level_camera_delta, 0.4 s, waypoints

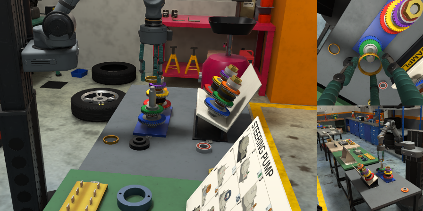R -15 400 1277, 0 100 0, 28 0 96, 56. Base. Camera 583, 1 38 93, 100 -2 0

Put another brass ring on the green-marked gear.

R501557499500500500494 B500500500
